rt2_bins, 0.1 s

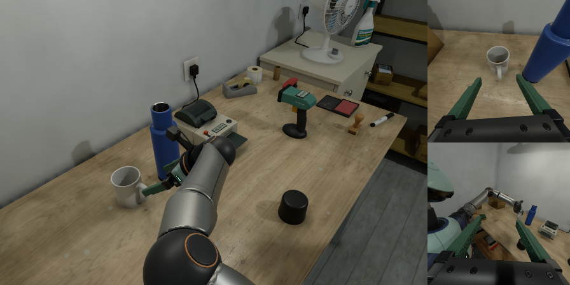R 282 -88 420, 1 98 -18, 100 0 4, 80. L 550 538 136, 38 64 -67, 86 -51 0, 80. Camera 25 432 672, 78 -5 -63, -7 -100 0

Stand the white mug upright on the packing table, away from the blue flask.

0 128 128 128 128 128 128 0 126 127 138 128 128 128 1
